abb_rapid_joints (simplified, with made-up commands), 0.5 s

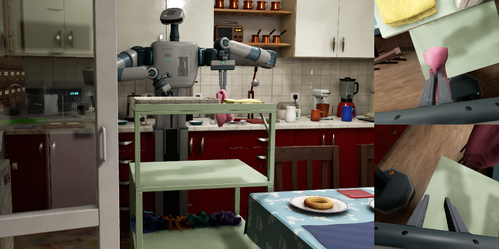R joints 67 44 -78 125 -99 66 -29, 479 -64 1089, -1 51 -86, 97 23 12, 40. L joints 85 41 -74 117 84 -100 64, 567 183 1211, 14 0 -99, -18 -98 -2, 6. Torso joints 899. Base. Camera 2793 -467 1301, -97 20 -12, 20 98 1
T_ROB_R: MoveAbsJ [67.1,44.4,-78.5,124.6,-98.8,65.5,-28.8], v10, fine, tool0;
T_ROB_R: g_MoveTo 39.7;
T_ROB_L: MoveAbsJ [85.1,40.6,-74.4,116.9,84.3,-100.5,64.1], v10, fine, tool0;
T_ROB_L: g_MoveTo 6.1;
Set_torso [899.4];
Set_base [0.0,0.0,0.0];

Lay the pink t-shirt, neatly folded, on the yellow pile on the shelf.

T_ROB_R: MoveAbsJ [67.4,44.4,-78.3,124.7,-98.5,65.7,-28.6], v10, fine, tool0;
T_ROB_L: MoveAbsJ [91.3,41.4,-75.1,114.8,88.8,-100.5,84.1], v80, fine, tool0;
T_ROB_L: g_MoveTo 3.6;
Set_torso [896.0];
Set_base [0.0,0.1,0.0];
